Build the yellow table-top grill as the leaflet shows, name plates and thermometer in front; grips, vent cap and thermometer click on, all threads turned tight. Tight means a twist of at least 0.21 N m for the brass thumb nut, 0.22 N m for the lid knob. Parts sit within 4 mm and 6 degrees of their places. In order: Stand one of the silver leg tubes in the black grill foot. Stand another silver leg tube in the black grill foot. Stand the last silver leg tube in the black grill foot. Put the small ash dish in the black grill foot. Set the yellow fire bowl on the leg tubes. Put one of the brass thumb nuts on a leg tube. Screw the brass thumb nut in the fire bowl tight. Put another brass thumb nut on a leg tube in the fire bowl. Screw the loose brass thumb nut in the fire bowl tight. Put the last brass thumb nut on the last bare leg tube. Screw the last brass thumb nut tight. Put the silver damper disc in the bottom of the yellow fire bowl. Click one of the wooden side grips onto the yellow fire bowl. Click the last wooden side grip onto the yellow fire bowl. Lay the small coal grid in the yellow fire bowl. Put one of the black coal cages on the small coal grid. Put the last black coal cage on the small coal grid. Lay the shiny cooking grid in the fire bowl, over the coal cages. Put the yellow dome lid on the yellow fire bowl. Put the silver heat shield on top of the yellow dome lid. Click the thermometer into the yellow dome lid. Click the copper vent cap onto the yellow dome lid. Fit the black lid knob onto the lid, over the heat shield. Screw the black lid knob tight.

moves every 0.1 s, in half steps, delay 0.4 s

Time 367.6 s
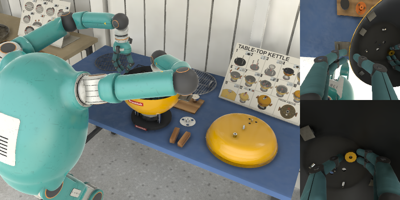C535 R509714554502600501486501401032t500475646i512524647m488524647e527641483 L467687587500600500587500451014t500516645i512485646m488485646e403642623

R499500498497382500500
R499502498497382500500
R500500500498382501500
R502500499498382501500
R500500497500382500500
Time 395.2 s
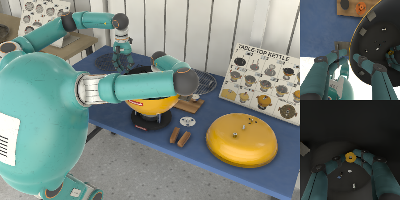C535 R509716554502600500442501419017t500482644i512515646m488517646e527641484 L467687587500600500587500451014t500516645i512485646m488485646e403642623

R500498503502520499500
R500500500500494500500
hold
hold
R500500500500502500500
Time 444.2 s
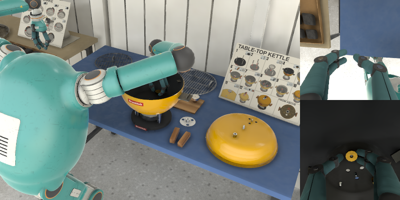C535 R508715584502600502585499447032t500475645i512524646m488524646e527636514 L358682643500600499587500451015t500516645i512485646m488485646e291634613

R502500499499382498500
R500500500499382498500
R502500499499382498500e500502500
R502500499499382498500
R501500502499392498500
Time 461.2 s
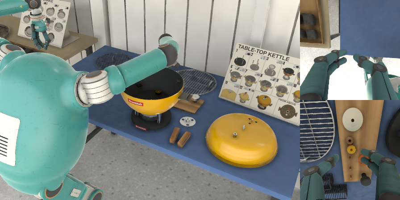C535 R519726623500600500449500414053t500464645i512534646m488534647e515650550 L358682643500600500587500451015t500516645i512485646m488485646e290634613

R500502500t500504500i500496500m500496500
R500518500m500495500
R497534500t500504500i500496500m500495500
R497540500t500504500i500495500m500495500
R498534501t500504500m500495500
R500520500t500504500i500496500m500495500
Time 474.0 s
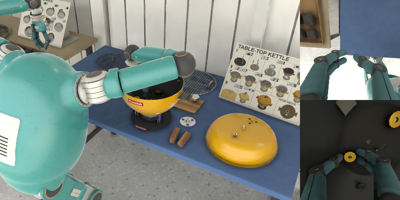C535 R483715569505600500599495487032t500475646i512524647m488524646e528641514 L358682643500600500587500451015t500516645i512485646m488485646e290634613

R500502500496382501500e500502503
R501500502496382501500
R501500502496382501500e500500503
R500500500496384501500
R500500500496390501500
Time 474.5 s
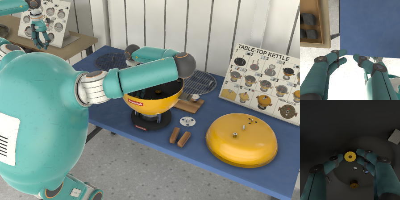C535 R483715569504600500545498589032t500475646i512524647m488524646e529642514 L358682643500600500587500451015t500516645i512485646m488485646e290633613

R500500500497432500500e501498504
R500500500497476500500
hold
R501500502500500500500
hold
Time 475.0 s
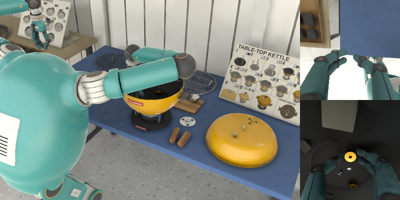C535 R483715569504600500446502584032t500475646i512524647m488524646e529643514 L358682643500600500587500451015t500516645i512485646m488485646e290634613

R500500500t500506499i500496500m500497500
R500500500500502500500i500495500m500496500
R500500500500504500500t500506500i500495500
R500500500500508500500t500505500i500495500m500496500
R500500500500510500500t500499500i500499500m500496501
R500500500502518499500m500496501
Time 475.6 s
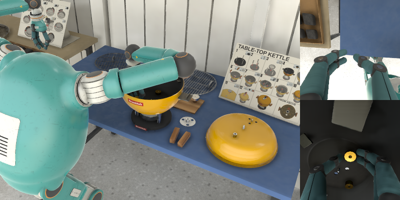C535 R483715569505600500442503582031t500476646i512523647m488523646e529642514 L358682643500600500587500451015t500516645i512485646m488485646e290634613

R499500498502532499500i500500499m500495500
R499500498503564500500m500494500
R499500498504592499500t500503499i500497499m500497499e500498500
R499500498504604499500t500508498i500495499m500494498
R499502498504608499500t500511496i500493498m500492496e502494499
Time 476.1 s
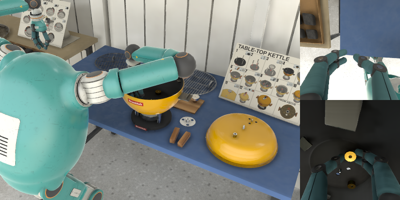C535 R483714569505600500450502587023t500479646i512520647m488518647e529642514 L358682643500600500587500451015t500516645i512485646m488485646e290634613

R499500498504608499500t500511496i500493498m500490496
R500500500504608499500t500511496i500492498m500489496
R498500501504608499500t500512496i500491498m500488496
R498500501504608499500t500511497i500493498m500489496e498494501 Le500502500
R498500501504606499500t500512496i500492497m500488496
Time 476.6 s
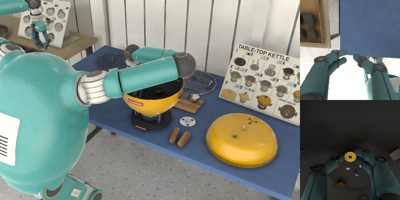C535 R483715569505600500529499596021t500480645i512518646m488517647e529642514 L358682643500600500587500451015t500516645i512485646m488485646e290633613

R498500501506606498500t500514495i500490497m500487495
R498500501506608498500i500490496
R501500502504608499500e500496503
R501500502504608499500
R501500502504608499500t500512496i500492497m500489496
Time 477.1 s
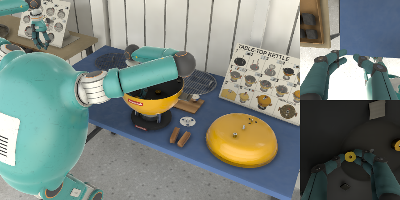C535 R482715569504600500597496526020t500480645i512517646m488517647e528641514 L358682643500600500587500451015t500516645i512485646m488485646e290634613

R501500502504608499500t500513495i500491497m500487495e500498503
R501500502503608497500t500512496i500492497m500488496
R501500502503608497500t500513495i500490496m500487495
R501500502504608499500t500514495e498494501 Le500502500
R501500502506608498500
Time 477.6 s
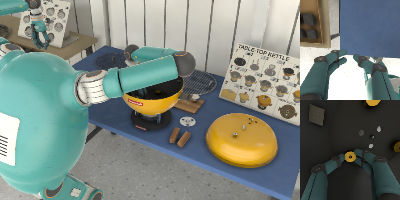C535 R482715569504600500573497431019t500480645i512517646m488517647e528641514 L358682643500600500587500451015t500516645i512485646m488485646e290633613

R503500500506608498500
R503500500504608499500
R503500500504606499500e497496500
R503500500504606499500
R503500500504608499500
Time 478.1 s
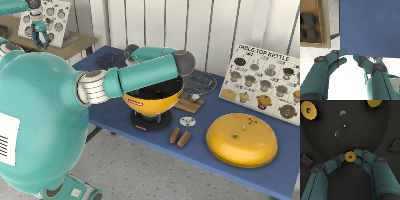C535 R482715569504600500479501402019t500480645i512517646m488516647e528640515 L358682643500600500587500451015t500516645i512485646m488485646e290633613

R503500500504608499500e497496503
R502500499503608497500
R502500499503608497500
R502500499504600499500
R502500499503562500500
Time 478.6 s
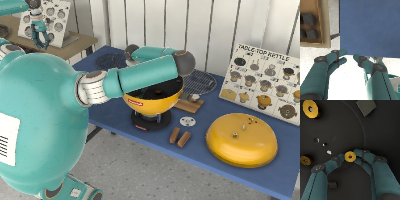C535 R483715569504600500406504466019t500480645i512517646m488516647e528641514 L358682643500600500587499451015t500516645i512485646m488485646e290634613

R502500499500522500500t500512495i500492497m500489496
Rt500514495i500491497m500488496
Ri500490496
Rt500511496i500492498m500491497
R500500500500492500500t500504499i500497499m500497499e497494503
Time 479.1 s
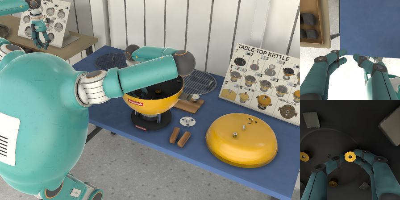C535 R483715569504600500414504550019t500480645i512517646m488516647e528640514 L358682643500600500587500451015t500516645i512485646m488485646e290634613

R500500500500478500500t500499500i500501500m500501500e497494503
R500500500497440500500t500498500i500502500m500502500
R500500500496402501500t500497500i500503500m500503500
R500500500496386501500t500496500i500503500m500504500e498500501
R500500500496384501500t500498500
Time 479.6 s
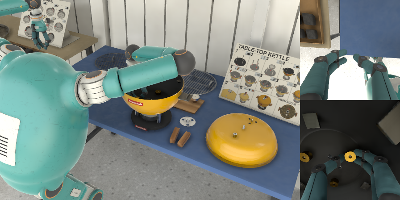C535 R483715569504600500412504548021t500479646i512518646m488517647e528640514 L358682643500600500587500451015t500516645i512485646m488485646e290634613

R498500501496382501500
R498500501496382501500m500503500e498502504
R498500501496382501500i500501500
R497500500496382501500
R499500498496382501500i500501500e497500503
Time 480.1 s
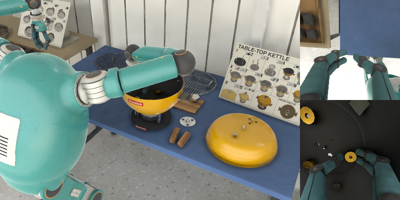C535 R483715569504600500410504457029t500475646i512522646m488521647e528640514 L358682643500600500587500451015t500516645i512485646m488485646e290634613

R499500498496382501500t500499500
R499500498496382501500
R500500497493382501500e498500501
R502500499493382501500
R500500500496382501500
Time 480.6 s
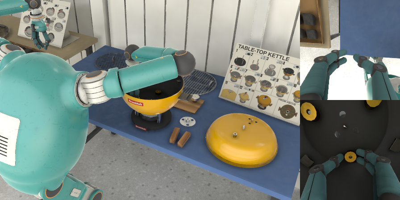C535 R482715569504600500499500400031t500475646i512523646m488524647e528641515 L358682643500600500587500451015t500516645i512485646m488485646e290634613

R499500498497382503500e500500494
R500500497496382501500
R502500499496382501500
R500502500494382502500e501504502
R501500502494382502500
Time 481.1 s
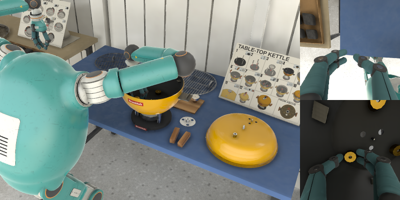C535 R482715569505600500589496455032t500475646i512523646m488524647e528641515 L358682643500600500587500451015t500516645i512485646m488485646e290634613

R500500500496382501500e501500502
R502500499496382501500
R503498500496382501500
R503500500496382501500e500500500
R501500502496382501500
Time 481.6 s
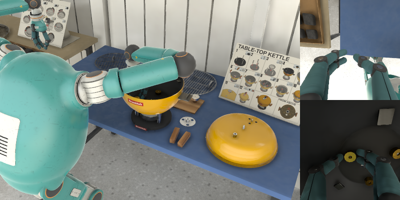C535 R483715569504600500586496551032t500475646i512523646m488524647e529642514 L358682643500600500587500451015t500516645i512485646m488485646e290633613

R500500500496382501500
R500500500496390501500e500498503
R500500500496432501500
R501500502497476500500
hold
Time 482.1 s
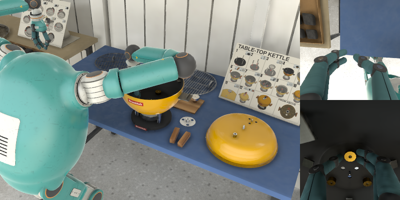C535 R483715569504600500481500598032t500475646i512523646m488524647e529642514 L358682643500600500587500451015t500516645i512485646m488485646e290633613

R500500500
Rt500505500i500496501m500495500
R500500500500502500500m500494500
R500500500500504500500t500505500i500495500m500494500
R500500500500506500500t500505500i500494500m500494500
R500500500502510499500t500505500i500498500m500494500
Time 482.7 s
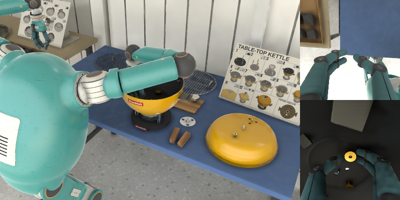C535 R483715569505600500443503582032t500475646i512523646m488524647e529642514 L358682643500600500587500451015t500516645i512485646m488485646e290633613

R500500500502520499500t500500499i500499499m500494499
R499500498501534502500t500506498i500494498m500495498
R499500498503562500500t500512495i500489496m500492496
R499500498504592499500
R499500498504604499500t500512496e500496503
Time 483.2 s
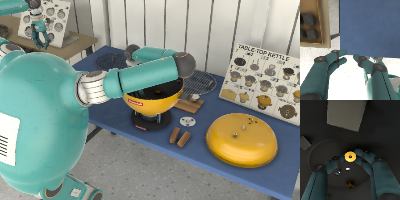C535 R483715569505600500447503585021t500480646i512519648m488517647e529642514 L358682643500600500587500451015t500516645i512485646m488485646e290633613

R499500498504608499500t500512496m500492497
R500500500504608499500t500513495i500489496m500490496
R498500501504608499500t500512496i500490497m500491497e500496503
R498500501504608499500t500511496m500492497
R498500501506608498500
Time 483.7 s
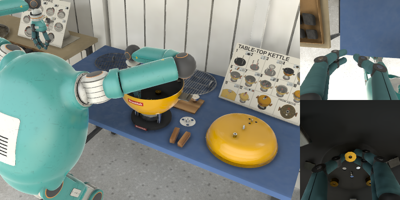C535 R483715569504600500509500600019t500481645i512519647m488516647e529642514 L358682643500600500587500451015t500516645i512485646m488485646e290633613

R498500501506608498500e500498503
R500500503504608499500t500512496i500489497m500491497
R500500503504606499500t500511496i500490496m500492497
R501500502504606499500i500489496e500496503
R501500502504608499500t500513495m500490496
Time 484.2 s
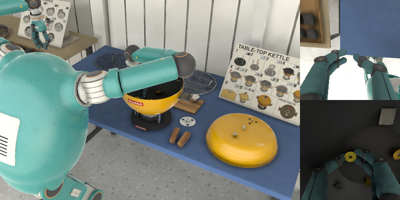C535 R482715569504600500590496544019t500481645i512519647m488516647e529642514 L358682643500600500587500451015t500516645i512485646m488485646e290633613

R501500502503608497500t500515494i500487495m500489496
R501500502505608496500e500498506
R501500502506608498500
R503500500504608499500
R503500500504608499500e501496502
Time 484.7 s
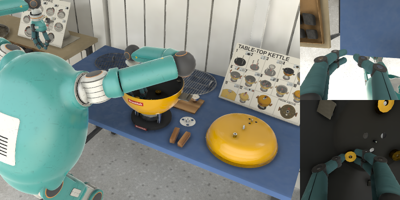C535 R482715569504600500585497447019t500481645i512519647m488516647e528641514 L358682643500600500587500451015t500516645i512485646m488485646e290633613

R503500500503608497500
R503500500503608497500
R503500500504608499500e499494498 Le500502500
R503500500504608499500
R503498497504608499500
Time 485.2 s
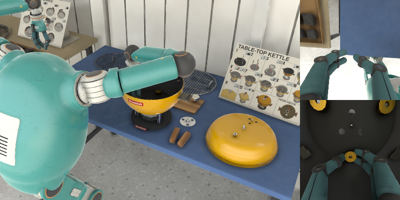C535 R482715569504600500500500400018t500482645i512518647m488516646e528641515 L358682643500600500587500451015t500516645i512485646m488485646e290633613

R503500497504608499500
R502500499504606499500e497492497
R502498499503608497500
R500498497503608497500
R500500497504600499500
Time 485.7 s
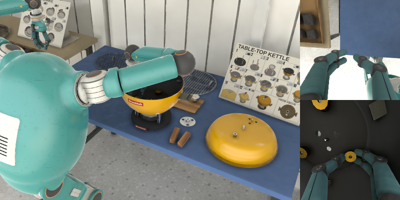C535 R483715569504600500415504448018t500482645i512518647m488515646e528641515 L358682643500600500587500451015t500516645i512485646m488485646e290633613

R500500497503562500500
R500498500500522500500t500513495i500488496m500491497
R500500500t500514494i500487495m500490496
Rt500513495i500488496m500491497
R499498498502498499500t500508497i500493497m500494498
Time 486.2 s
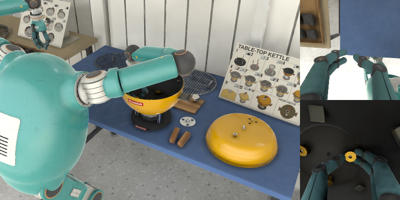C535 R483715569504600500407504535018t500481645i512518647m488515646e528640514 L358682643500600500587499451015t500516645i512485646m488485646e290634613

R500498500500492500500t500503499i500498499m500498499
R500500500497478500500t500499500i500501500m500501500
R500500500497440500500t500498500i500502500m500502500e498498504
R500500500497402500500t500497500i500503500m500503500
R500500500496386501500t500496500i500504500m500504500
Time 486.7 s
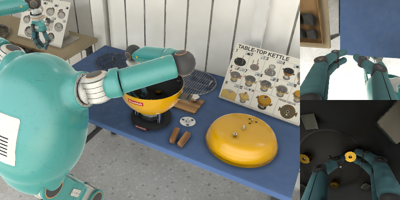C535 R483715569504600500414504552019t500481645i512518647m488515646e528640514 L358682643500600500587500451015t500516645i512485646m488485646e290634613

R499500498494382502500t500496500m500507500e498502501
R498500501496382501500t500498500
R498500501496382501500m500503500e498500504
R497500500496382501500
R499500498496382501500
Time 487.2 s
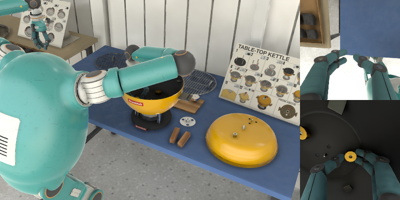C535 R483715569505600500401505489026t500477646i512522647m488519647e528641515 L358682643500600500587500451015t500516645i512485646m488485646e290633613

R499500498496382501500e496498501
R500500500496382501500
R500500500496382501500
R499500498494382500500
R499500498496382501500e500500503
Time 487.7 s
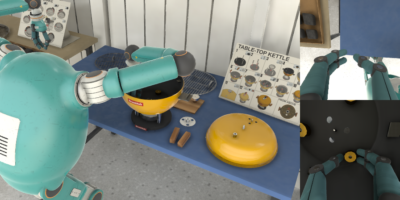C535 R482715569504600500466502406032t500475646i512524647m488524647e528641515 L358682643500600500587500451015t500516645i512485646m488485646e290633613

R499500498494382502500
R502500499496382501500
R502500499496382501500e502502499
R502498499496382501500
R502500499494382502500e500498500
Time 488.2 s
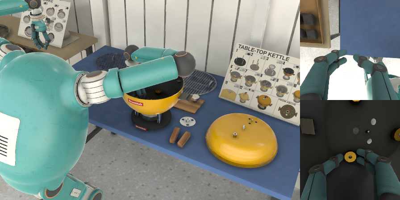C535 R482715569505600500570497428032t500475646i512524647m488524647e528641515 L358682643500600500587500451015t500516645i512485646m488485646e290633613

R502500499494382502500
R501500502496382501500
R500500500496382501500e501502502
R500500500496382501500
R503500500496382501500e500498500
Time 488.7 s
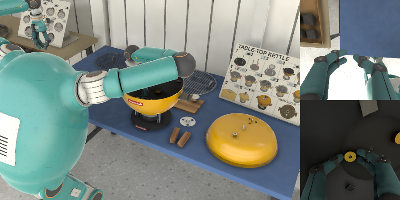C535 R483715569504600500595496531032t500475646i512524647m488524647e528642514 L358682643500600500587500451015t500516645i512485646m488485646e290633613

R503500500496382501500
R501500502496382501500
R500500500496390501500e500500503
R498500501496432501500
R500500500497476500500
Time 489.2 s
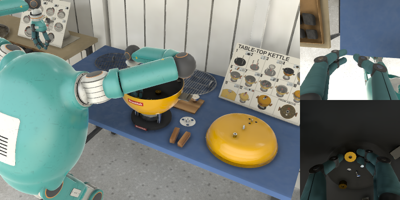C535 R483715569504600500514499599032t500475646i512524647m488524647e529642514 L358682643500600500587500451015t500516645i512485646m488485646e290633613

R500500500
hold
Rt500504500i500495500m500496500
R500500500500502500500t500505500i500494500m500495500
R500500500500504500500t500505500i500494500m500495500
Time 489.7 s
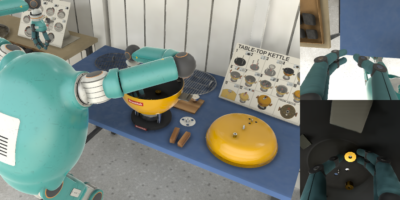C535 R483715569504600500442503582032t500475646i512524647m488524647e529642514 L358682643500600500587500451015t500516645i512485646m488485646e290633613

R500500500500506500500t500505500i500494500m500495500
R500500500502510499500t500501500i500494500m500495500
R500500500503520500500i500499500m500495500
R500500500503534500500t500507498i500495498m500497499
R502500499502562499500t500513495i500491496m500494497
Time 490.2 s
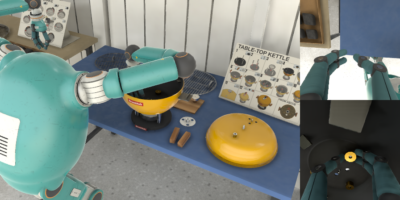C535 R483715569505600500444503583023t500480646i512519647m488519647e529642514 L358682643500600500587500451015t500516645i512485646m488485646e290633613

R502500499503590500500t500517493i500487495m500490496
R500500500504606499500e501496502
R500500500504608499500m500489496
R500500500504608499500i500487495
R500500500504608499500m500490496e500496503
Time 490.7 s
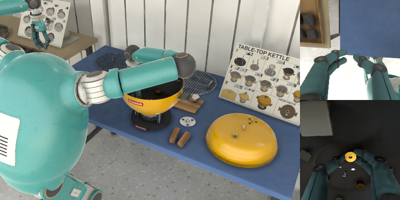C535 R483715569505600500479501598019t500481645i512518647m488517646e529643514 L358682643500600500587500451015t500516645i512485646m488485646e290633613

R500500500503608497500
R500500500506606498500
R501500502506606498500e501496502
R501500502504608499500
R501500502504608499500
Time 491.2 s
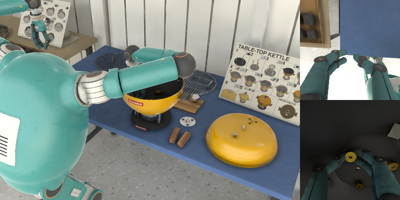C535 R482715569504600500565498576018t500482645i512517647m488516646e529642514 L358682643500600500587500451015t500516645i512485646m488485646e290633613

R501500502504608499500e500498503
R501500502504608499500
R501500502503608497500
R503500500503608497500e500496503
R502500499504608499500
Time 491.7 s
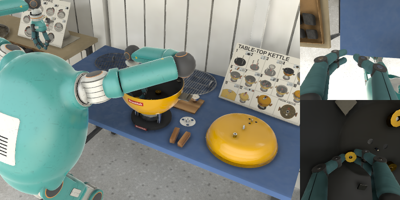C535 R482715569504600500597496475018t500482645i512517647m488516646e529642514 L358682643500600500587500451015t500516645i512485646m488485646e290633613

R502500499506608498500
R502500499503608497500e500496503
R502500499503608497500
R502500499504608499500
R502500499504608499500e500494500
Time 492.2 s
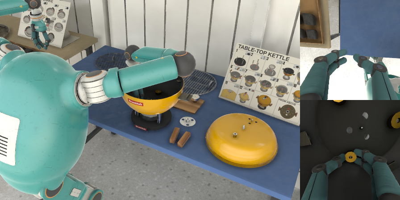C535 R482715569504600500539499408018t500482645i512517647m488516646e528641515 L358682643500600500587500451015t500516645i512485646m488485646e290633613

R502500499504608499500
R502500499504606499500
R502498499504606499500
R502498499504608499500t500510497i500490497m500494498e498494501 Le500502500
R500500500504608499500t500511496m500493498
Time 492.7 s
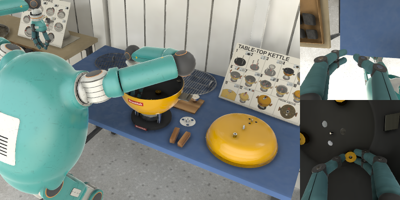C535 R483715569504600500442503418018t500482645i512517647m488516646e528641515 L358682643500600500587500451015t500516645i512485646m488485646e290633613

R500500500504608499500t500513495i500489496m500492497
R502500499504600499500t500515494i500487495m500490497
R502500499502562499500t500516494
R500500500500522500500t500511496i500490497m500494498
R500500500500504500500m500493498
